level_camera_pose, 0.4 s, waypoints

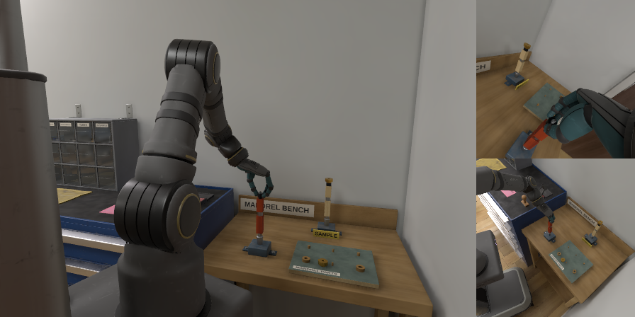R 65 250 834, 9 98 20, 94 -2 -33, 10, tips 13 28 104, 19 50 105, 5 52 105. Base. Camera 1217, 0 17 99, 100 0 0
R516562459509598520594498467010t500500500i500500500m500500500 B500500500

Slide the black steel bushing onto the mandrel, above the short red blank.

R516564459509598519594498467000t499505499i500498499m500495499 B501500500
